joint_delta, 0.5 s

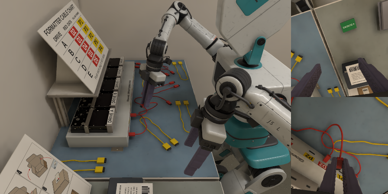R joints 131 26 -115 105 114 -67 45, 461 -67 107, 23 12 -97, -43 90 1, 14. L joints 151 70 -113 115 115 -100 30, 376 321 208, 25 -7 -97, 26 97 0, 90. Torso joints 245. Base. Camera 540 712 722, -8 -80 -60, -99 11 -1

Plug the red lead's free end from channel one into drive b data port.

R482401438310516461698486 L501500500499501499500500
